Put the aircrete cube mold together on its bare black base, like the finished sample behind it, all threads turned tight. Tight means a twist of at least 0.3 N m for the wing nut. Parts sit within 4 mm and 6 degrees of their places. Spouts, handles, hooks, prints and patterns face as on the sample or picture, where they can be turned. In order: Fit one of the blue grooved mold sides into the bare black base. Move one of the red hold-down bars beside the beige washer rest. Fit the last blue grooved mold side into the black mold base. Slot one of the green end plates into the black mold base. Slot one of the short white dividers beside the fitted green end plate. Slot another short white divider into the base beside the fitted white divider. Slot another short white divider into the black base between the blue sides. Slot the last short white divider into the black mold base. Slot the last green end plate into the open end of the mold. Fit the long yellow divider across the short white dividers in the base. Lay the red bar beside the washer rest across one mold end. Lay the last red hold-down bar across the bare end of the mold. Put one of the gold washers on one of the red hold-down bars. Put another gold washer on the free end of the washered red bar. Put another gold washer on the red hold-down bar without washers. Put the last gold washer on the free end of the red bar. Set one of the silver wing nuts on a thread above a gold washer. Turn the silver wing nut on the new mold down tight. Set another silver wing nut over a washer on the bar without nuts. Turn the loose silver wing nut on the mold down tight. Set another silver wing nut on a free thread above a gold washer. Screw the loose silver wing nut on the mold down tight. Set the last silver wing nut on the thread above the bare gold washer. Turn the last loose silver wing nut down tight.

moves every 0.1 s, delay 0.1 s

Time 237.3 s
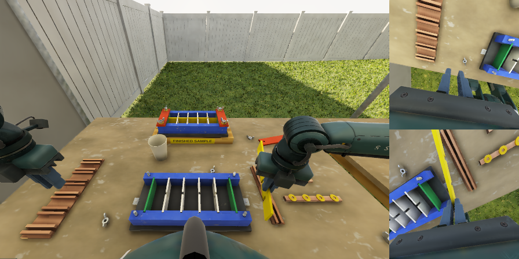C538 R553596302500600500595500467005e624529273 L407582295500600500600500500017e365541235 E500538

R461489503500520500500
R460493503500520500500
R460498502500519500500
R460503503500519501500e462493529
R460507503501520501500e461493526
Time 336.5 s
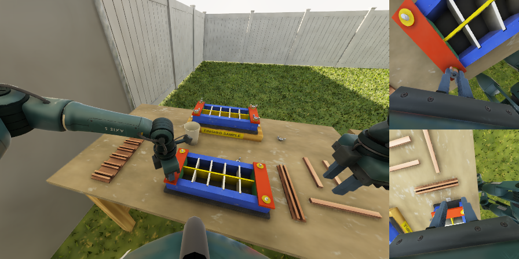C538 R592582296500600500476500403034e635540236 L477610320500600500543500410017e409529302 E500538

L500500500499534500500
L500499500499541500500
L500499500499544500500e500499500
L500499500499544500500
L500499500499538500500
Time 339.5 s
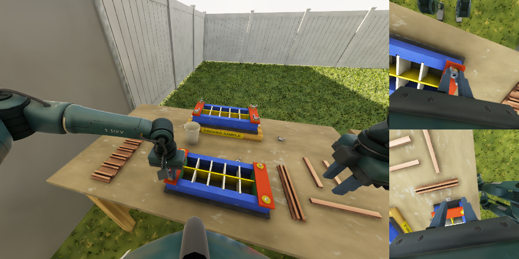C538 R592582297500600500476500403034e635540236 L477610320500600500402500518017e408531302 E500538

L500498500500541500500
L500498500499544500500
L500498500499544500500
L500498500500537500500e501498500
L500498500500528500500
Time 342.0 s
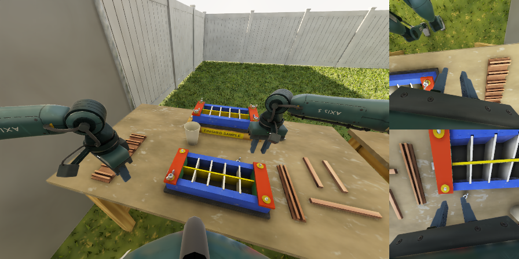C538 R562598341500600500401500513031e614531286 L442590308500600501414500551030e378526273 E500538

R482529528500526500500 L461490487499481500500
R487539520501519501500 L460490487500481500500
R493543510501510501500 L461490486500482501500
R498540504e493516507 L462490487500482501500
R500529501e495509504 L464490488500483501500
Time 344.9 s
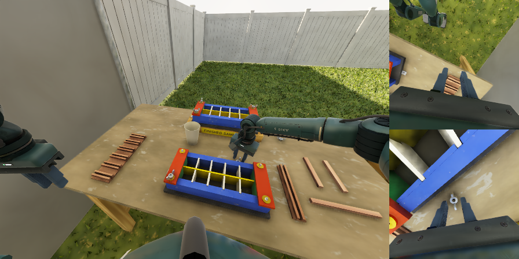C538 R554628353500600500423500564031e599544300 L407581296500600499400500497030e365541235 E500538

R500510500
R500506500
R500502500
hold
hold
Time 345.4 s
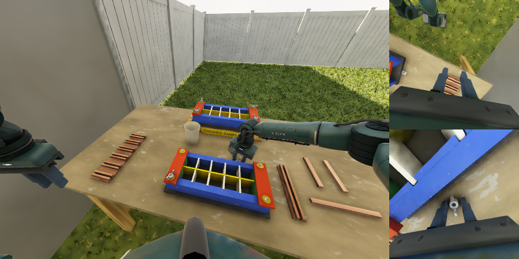C538 R554633353500600500423500564031e598547300 L407581296500600499400500497030e365541235 E500538

R500500500500500500469
hold
hold
hold
hold
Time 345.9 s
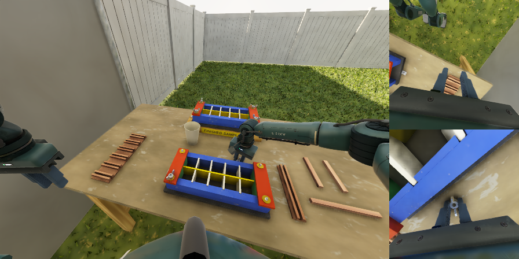C538 R554633353500600500423500564018e598547300 L407581296500600499400500497030e365541235 E500538

hold
R500499500
R500493500
R501485500
R500473500
R500461500
R501451499499499500500
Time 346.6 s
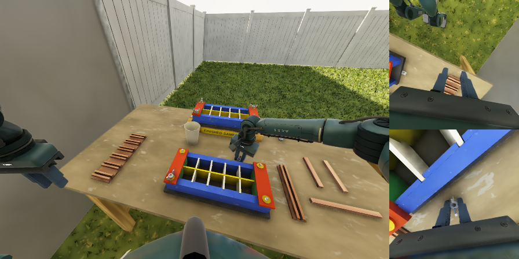C538 R554627353500600501423499564018e599544299 L407581296500600499400500497030e365541235 E500538

R502448497499495499500
R504456492500485499500
R508468487500475500500
R510483485499469500500e515491487 L501500500
R510495484499467500500e513494488
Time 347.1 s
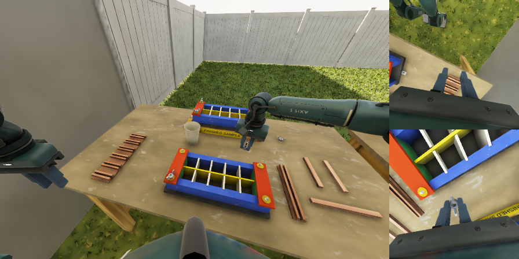C538 R556603350500600501412500547018e605533295 L407581296500600499400500497030e365541235 E500538

R510500484500466500500
R510501484500466500500
R510500485500466500500
R510500484500466500500
R510500484500467500500
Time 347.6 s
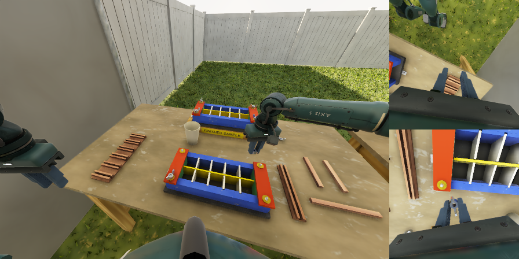C538 R562601342500600500401500486018e613532288 L407581296500600499400500497030e365541236 E500538

R510500484500467500500
R510500484500466500500
R510501485500466500500e510499487
R509504486500469499500
R508507487500473499500
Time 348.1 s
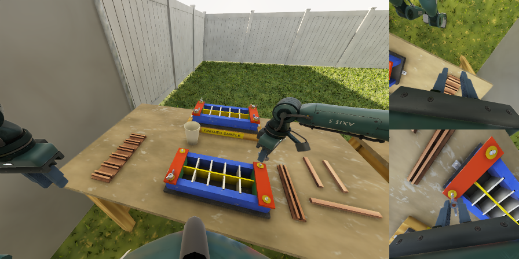C538 R567602333500600500428500430018e619534280 L407581296500600499400500497030e365541235 E500538

R505511492499483500500
R502512497499493500500
R500508499500498500500
R500503500
R500500500
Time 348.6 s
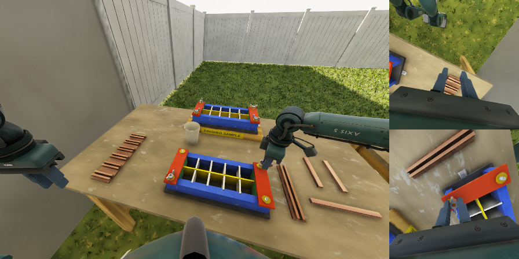C538 R570607330500600500450500413018e621536278 L407582296500600499400500497030e365541235 E500538

hold
hold
R499501503
R498502506
R497504509
R497504510
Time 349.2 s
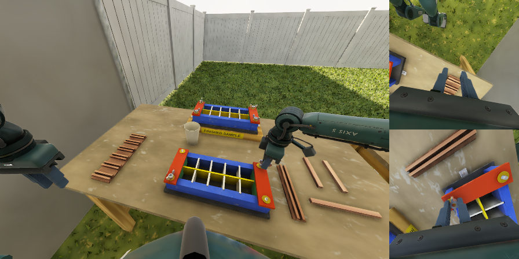C538 R569607331500600500450500413018e621536279 L407581296500600499400500497030e365541235 E500538

R498504508500500499500
R498504504
R500504501
R501503499
R501503499
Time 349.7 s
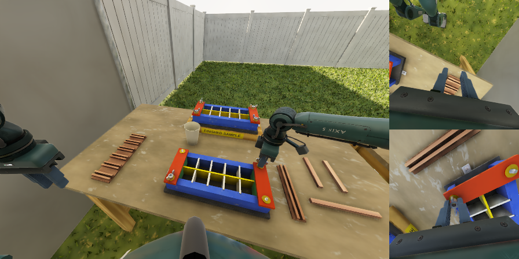C538 R568610334501600500450500413018e619537282 L407581296500600499400500497030e365541235 E500538

R501503499
R501503500
R501503500
hold
R501502500
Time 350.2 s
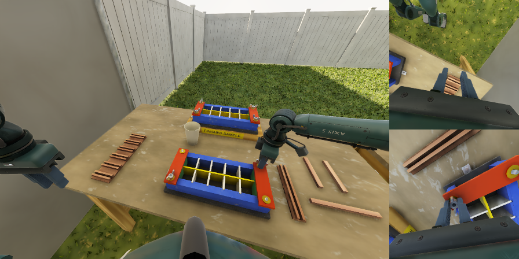C538 R568611334500600500450500413018e619537281 L407582296500600499400500497030e365541235 E500538

hold
hold
R501502500500512500500
R501502500500525500500
R501502500500538500500e498498502
R501502500500548500500
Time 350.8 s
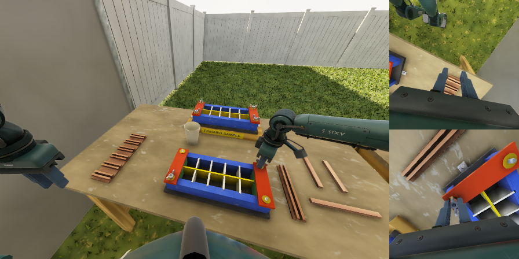C538 R568611334500600500431500428018e619537282 L407582296500600499400500497030e365541235 E500538

R501502500500552500500
R501502500500553500500
R501502500500553500500
R501502500500553500500e499499501
R501502500500553500500
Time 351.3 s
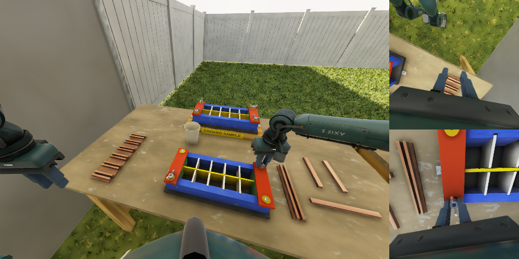C538 R569611334500600500401500513018e619537282 L407582296500600499400500497030e365541235 E500538

R500502500500553500500
R500502500500554500500
R500501500500553500500e499499501
R500501500500553500500
R500501500500553500500
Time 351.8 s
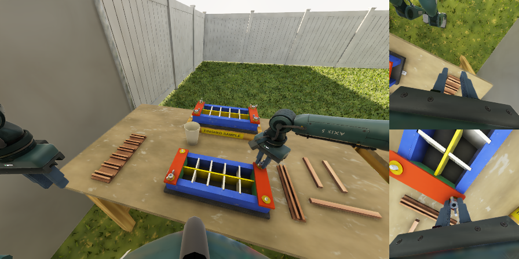C538 R569611334501600500455501589018e619537282 L407582296500600499400500497030e365541235 E500538

R500501500500552500500
R500501500500551500500e499499501
R500501501500543500500
R500501501500532500500
R500501501500517500500 L500500501
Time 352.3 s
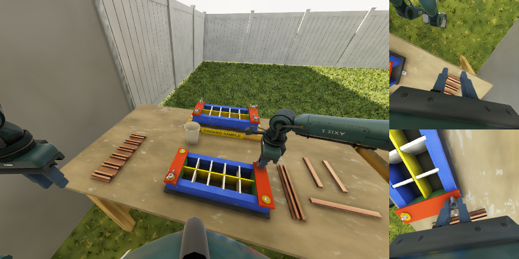C538 R569611334500600499540500592018e619537282 L407582296500600500400500497030e365541236 E500538

R500501501500506500500
hold
hold
R500501501500500500524
hold
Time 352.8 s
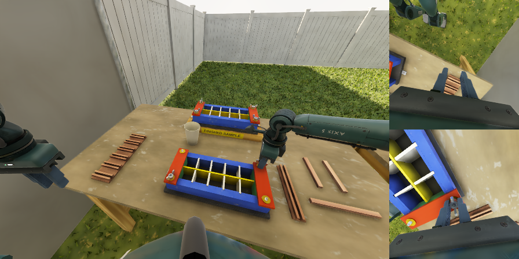C538 R569611334500600499549500587018e619537282 L407582296500600500400500497030e365541236 E500538

R500501501500499500500
R500500500
hold
hold
hold
R500497500
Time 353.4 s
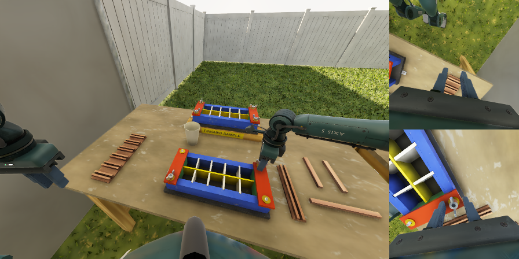C538 R569611334500600499549500587042e619537282 L407582296500600499400500497030e365541235 E500538

R500494502500499500500
R495495507500491500500
R490498511500482500500
R489500511500478500500
R490500510500477500500
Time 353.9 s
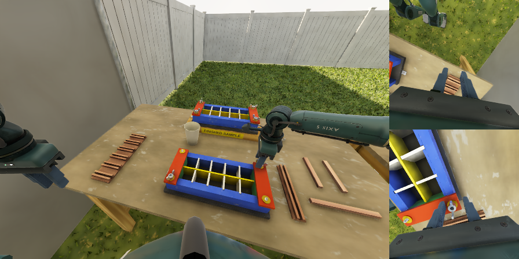C538 R566610337500600499533501595042e617537284 L407582296500600499400500497030e365541235 E500538

R493500512500478500500
R495500514500478500500
R498501512500478500500e493497507
R502500510501477500500
R511500508501477500500
